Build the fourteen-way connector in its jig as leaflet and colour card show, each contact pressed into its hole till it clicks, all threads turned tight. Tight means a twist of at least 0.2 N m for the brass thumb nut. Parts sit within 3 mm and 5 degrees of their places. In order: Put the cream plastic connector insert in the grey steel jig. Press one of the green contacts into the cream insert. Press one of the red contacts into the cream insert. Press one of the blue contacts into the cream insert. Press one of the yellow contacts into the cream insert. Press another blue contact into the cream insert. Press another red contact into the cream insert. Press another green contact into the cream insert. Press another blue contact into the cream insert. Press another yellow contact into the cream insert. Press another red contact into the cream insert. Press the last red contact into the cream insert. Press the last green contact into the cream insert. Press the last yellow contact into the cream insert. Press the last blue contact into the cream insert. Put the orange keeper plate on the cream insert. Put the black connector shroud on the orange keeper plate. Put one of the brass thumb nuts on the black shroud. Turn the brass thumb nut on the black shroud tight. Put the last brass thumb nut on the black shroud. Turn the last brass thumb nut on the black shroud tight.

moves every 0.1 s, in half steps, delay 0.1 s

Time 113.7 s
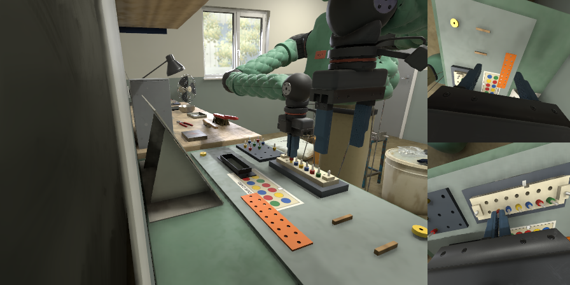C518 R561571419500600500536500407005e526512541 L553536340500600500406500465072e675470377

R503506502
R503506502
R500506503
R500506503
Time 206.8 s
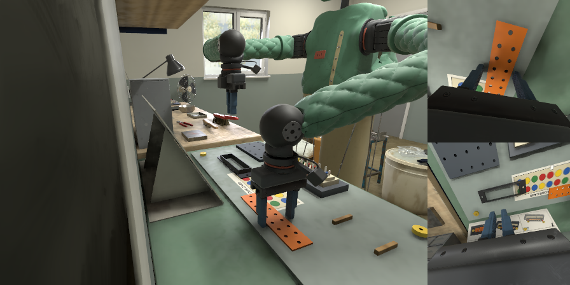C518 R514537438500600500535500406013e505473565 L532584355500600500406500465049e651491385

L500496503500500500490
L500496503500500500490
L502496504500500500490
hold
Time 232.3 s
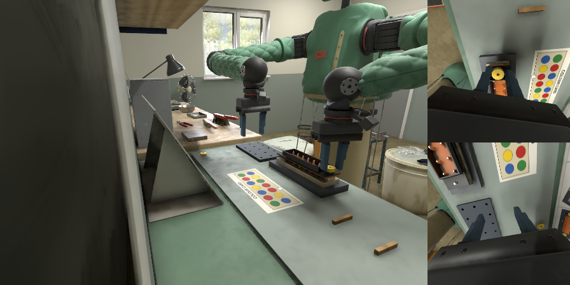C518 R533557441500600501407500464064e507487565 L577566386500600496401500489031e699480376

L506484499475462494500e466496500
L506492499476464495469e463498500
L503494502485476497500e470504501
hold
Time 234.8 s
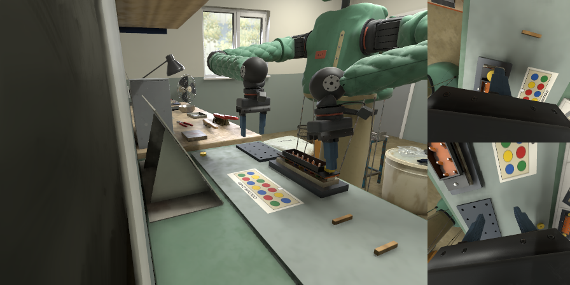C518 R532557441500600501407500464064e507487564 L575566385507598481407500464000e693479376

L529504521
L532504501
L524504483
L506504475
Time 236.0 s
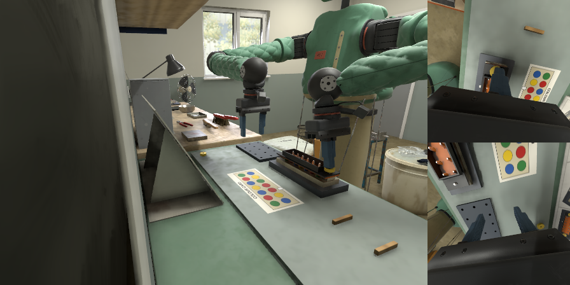C518 R532557441500600501407500464064e507487564 L577567387507598481406500465000e695479376

L524504483
L508504476
L488504476
L475504490
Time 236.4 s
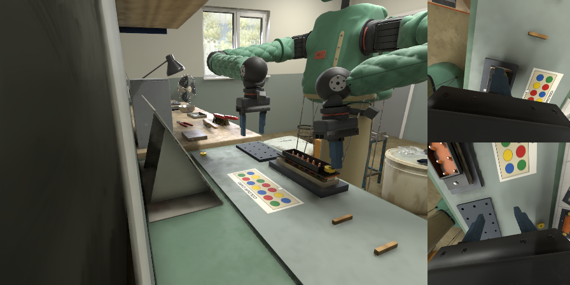C518 R533557441500600501406500465064e507487564 L580567384507598482406500465000e696479376

L471504506
L481504523
L497504532
L516504529
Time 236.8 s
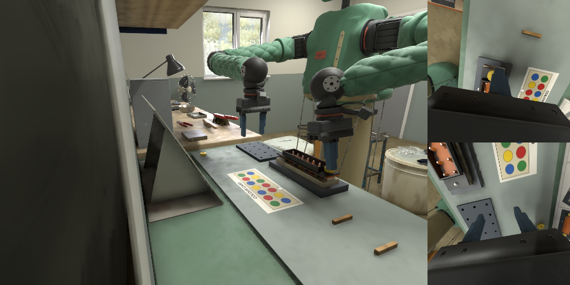C518 R532557441500600501407500464064e507487564 L575567385507598481406500465000e693480376

L529504518
L532504501e510498500
L524504483e507500500
L506504475e490504500
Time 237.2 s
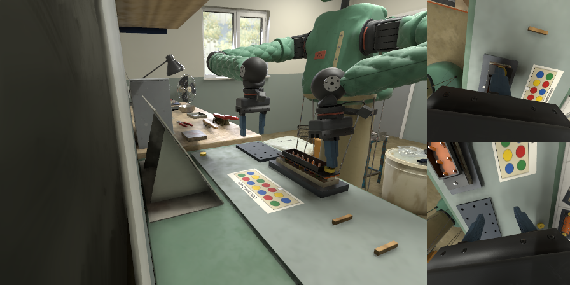C518 R532557441500600501406500465064e507487565 L579567387507598481406500465000e697479376

L489504475e473504500
L475504490e464512501
L471504506e459514502
L481504523e464506501
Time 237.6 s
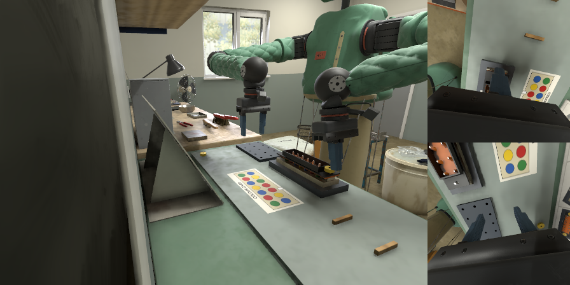C518 R533557441500600501407500464064e507487564 L577567383507598482406500465000e693479376

L498504530e479510502
L516504529e497508500
L529504518
L532504501
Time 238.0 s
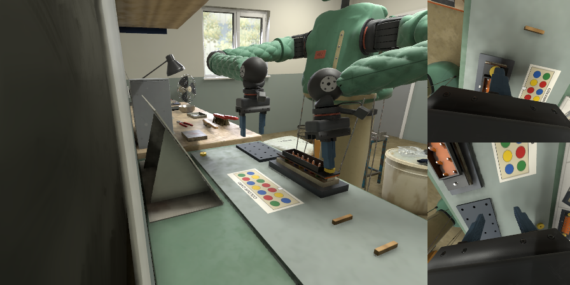C518 R532557441500600501407500464064e507487564 L576567387507598481406500465000e693479376

L526504484
L508504476
L489504477
L479504492
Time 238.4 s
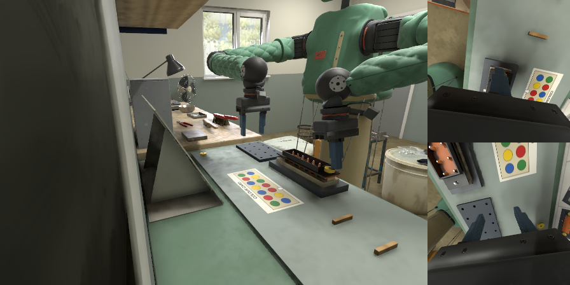C518 R533557441500600501406500465064e507487564 L580567384507598482406500465000e696479376

L475504507
L483504513
hold
hold
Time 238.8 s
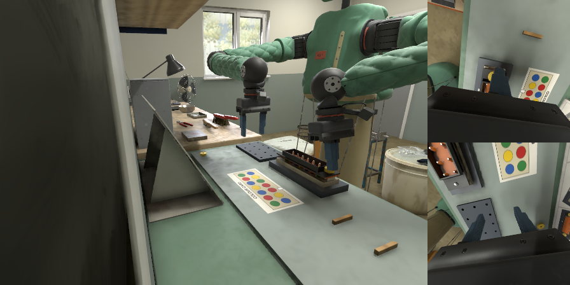C518 R532557441500600501407500464064e507487564 L576567384507598482407500464000e693479376

hold
hold
hold
L498502516
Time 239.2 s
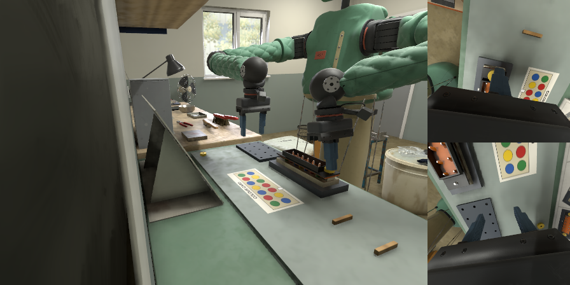C518 R533557441500600501407500464064e507487564 L576567384507598481406500465000e693479376

L500504527
L512504528
L526504519
L529504501
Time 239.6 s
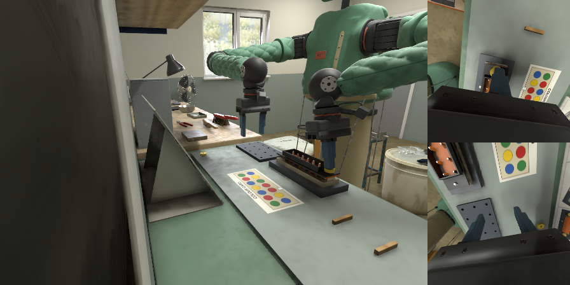C518 R532557441500600501407500464064e507487565 L577567387507598481406500465000e695479376

L524504483
L509504474
L490504476
L477504491e460502501
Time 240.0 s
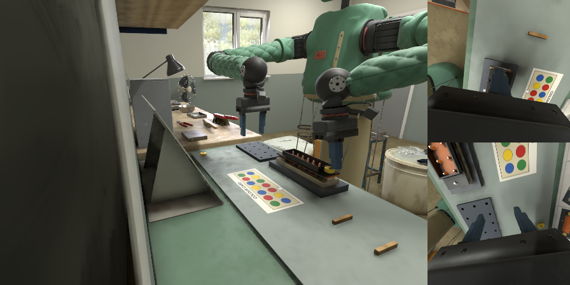C518 R533557441500600501406500465064e507487564 L580567384507598482406500465000e696480376

L471504506
L479504522
L495504531
L514504528
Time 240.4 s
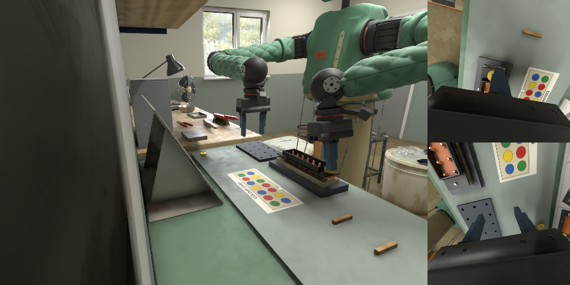C518 R533557441500600501407500464064e507487564 L575567385507598482407500465000e692479376

L529504518
L532504501
L526504484
L508504476
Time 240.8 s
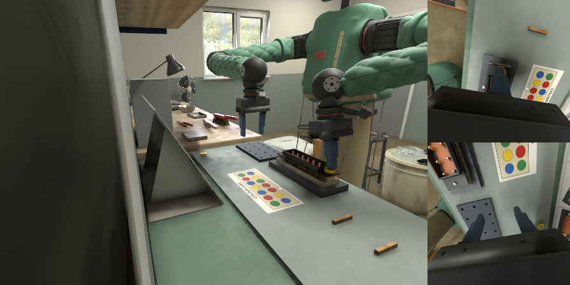C518 R532557441500600501406500465064e507487565 L579567387506598481406499465000e697479376

L490504476
L475504490
L471504506
L481504523
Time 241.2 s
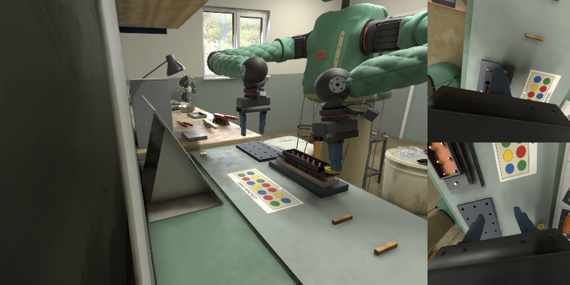C518 R533557441500600501407500464064e507487564 L577567383507598482406500465000e693480376

L498504530
L514504528e494504501
L529504518e507502500
L532504501e513500499
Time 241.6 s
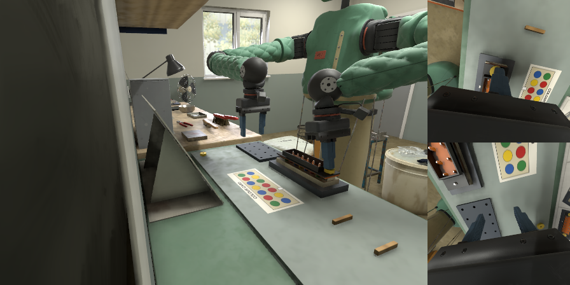C518 R532557441500600501407500464064e507487564 L577567387507598481406500465000e694479376

L526504484
L508504476
L489504477
L475504490
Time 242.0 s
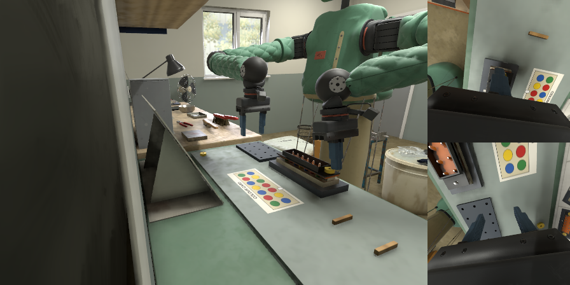C518 R533557441500600501406500465064e507487564 L580567384507598482406500465000e696479376

L471504506
L481504523
L497504532
L514504528
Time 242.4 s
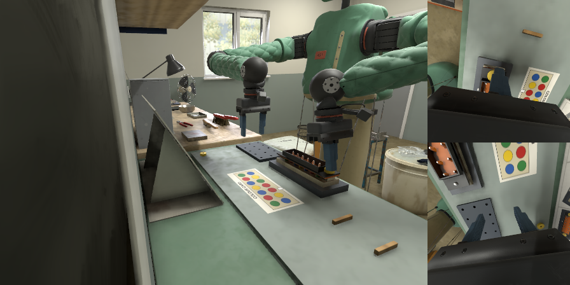C518 R532557441500600501407500464064e507487564 L575567385507598482407500465000e692479376

L529504518
L532504501
L524502483
L506502475
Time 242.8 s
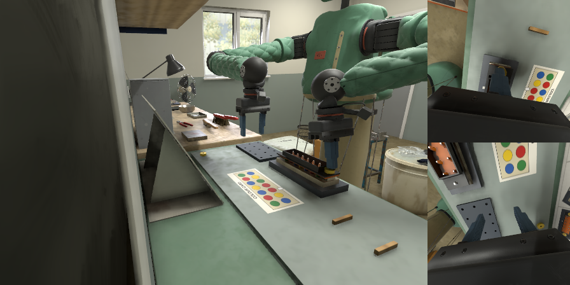C518 R532557441500600501406500465064e507487565 L580567387507598482406500465000e697480376

L489502477
L474502491
L471502506e454504502
L481502523e464502501
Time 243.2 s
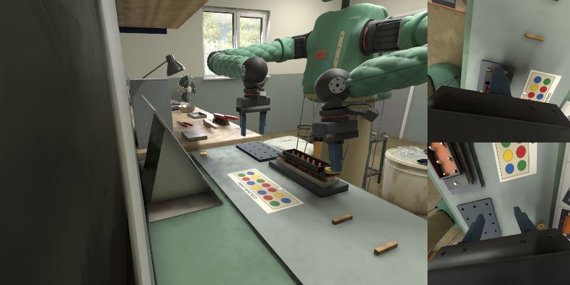C518 R533557441500600501407500464064e507487564 L577568383507598482406500465000e693479376

L495502534
L514502532
L526502522
L530502502
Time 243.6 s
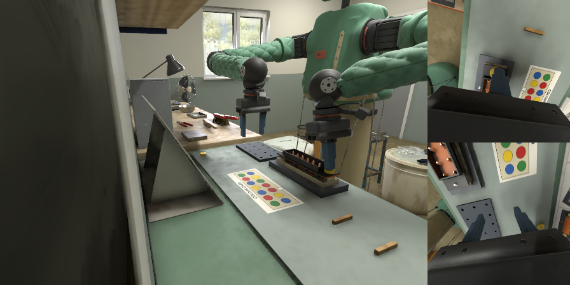C518 R532557441500600501407500464064e507487564 L576567387507598480407500465000e693479376

L523502485
L509502474
L490502473
L475502487
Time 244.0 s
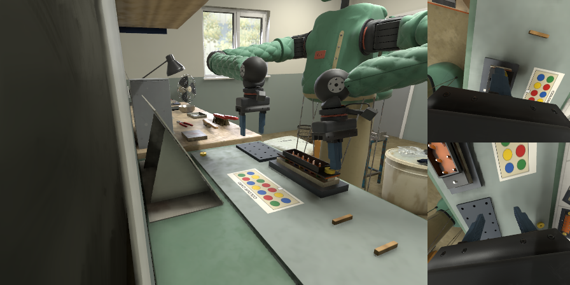C518 R532557442500600501406500465064e507487564 L580568384507598482406500465000e696479376

L470502503
L481502523
L494502533
L511502530
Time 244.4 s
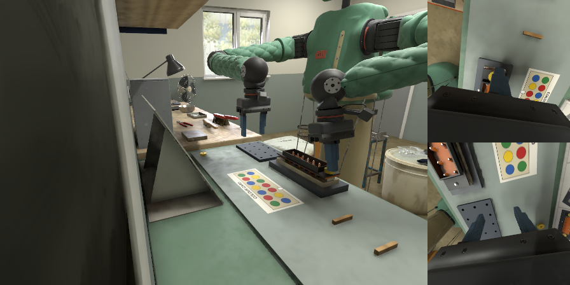C518 R533557440500600501407500464064e507487564 L576567384508598481407500464000e693480376

L522502521
L521502512
hold
hold
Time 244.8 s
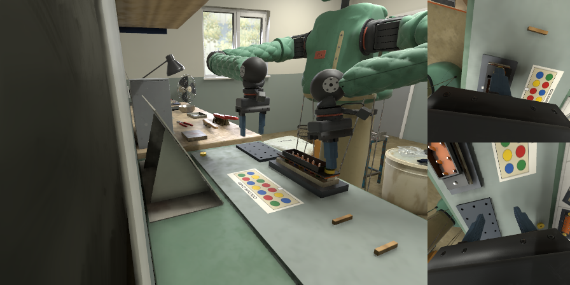C518 R532557441500600501406500465064e507487565 L578567387506598481406499465000e695480376

hold
L503502502501500498531
L503498502504492501500e490502500
L502494504509484504500
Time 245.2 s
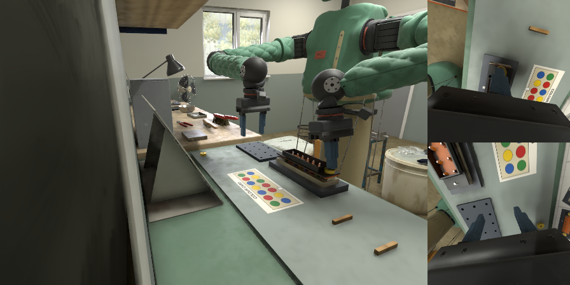C518 R532557441500600501407500465064e507487564 L578568388507598482406500465000e695480376

L502492501514478508500
L498488499517474510500
L498488499517474510500
L497492498514478508500
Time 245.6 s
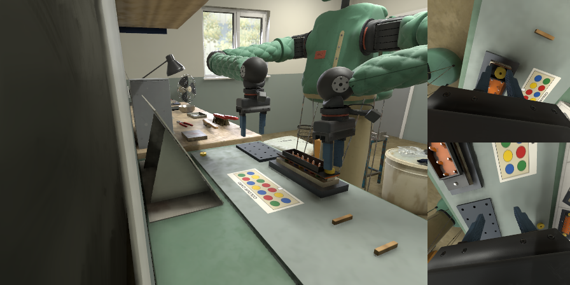C518 R533557441500600501407500464064e507487565 L578567387503600494414499448031e700480376

L497494498508486506500
hold
L500500503
L500504503
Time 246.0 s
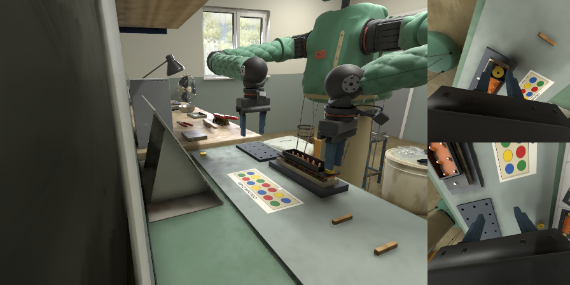C518 R532557441500600501407500464064e507487565 L578566386500600500419500441031e701481376

L502508504
L502508504
L500508503
L500508503
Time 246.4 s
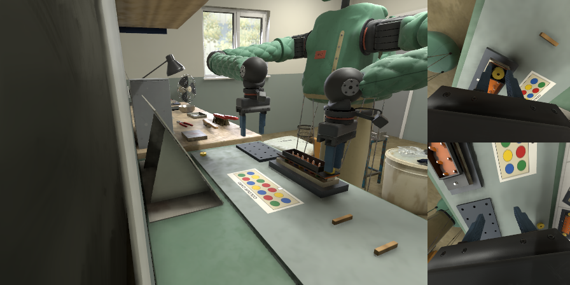C518 R532557441500600501407500464064e507487565 L578569386500600500419500441031e701482376

L500506503
L500502503
L500498503500500500469
hold
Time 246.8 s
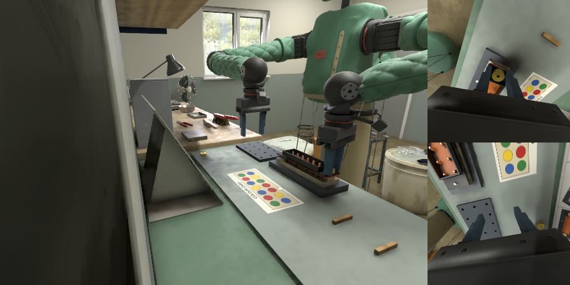C518 R532557441500600501407500464064e507487565 L578570387500600500419500441031e700482376

hold
hold
hold
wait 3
L500496503500510500500
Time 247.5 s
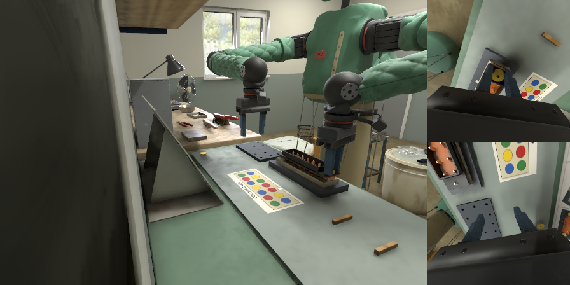C518 R532557441500600501407500464064e507487565 L578570386500600500419500441025e700482376

L500496503500520500500e478500499
L500496503500524500500
L500496503500522500500
L500496503500518500500
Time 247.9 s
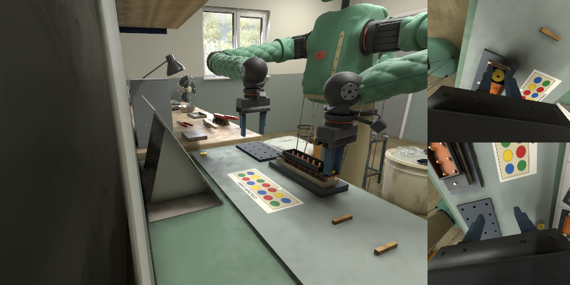C518 R532557441500600501407500464064e507487565 L577570386500600500412500452026e700482376

L500496503500514500500
L500496503500510500500
L500496503500508500500
L500496503500510500500
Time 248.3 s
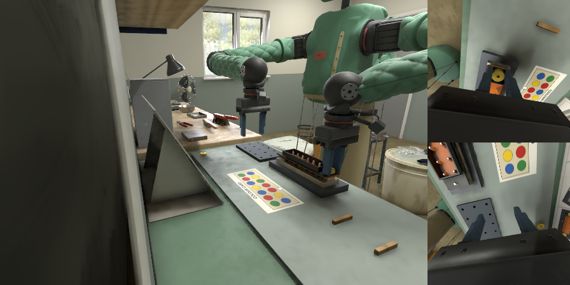C518 R533557441500600501407500464064e507487565 L577570386500600500409500460026e700482376

L500496503500510500500
L500496503500516500500
L500496503498522499500
L500496503498524499500
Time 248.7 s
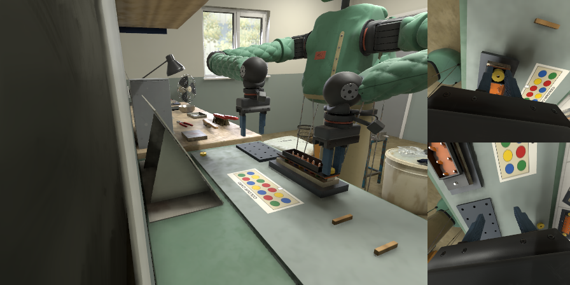C518 R532557441500600501407500464064e507487565 L577570386500600500405500469026e700482376

L500496503500524500500
L500496503500524500500
L500496503500522500500
L500496503500514500500
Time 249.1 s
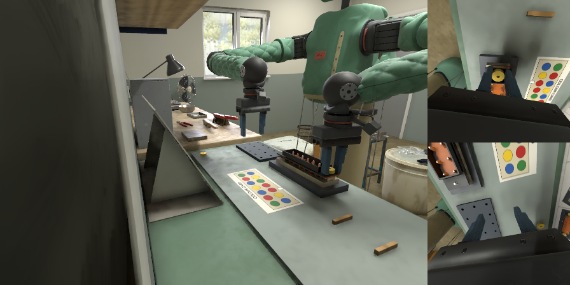C518 R532557441500600501407500465064e507487565 L577570386500600500401500486026e699482376

hold
hold
L502496504500500500510
L502496504500500500506
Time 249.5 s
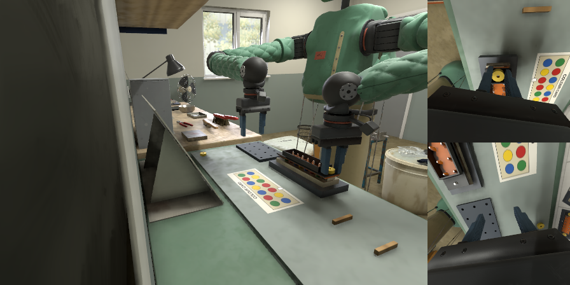C518 R532557441500600501407500464064e507487565 L577570386500600500400500490025e699482376

hold
hold
L500496503500496500500
L502496501500480500500
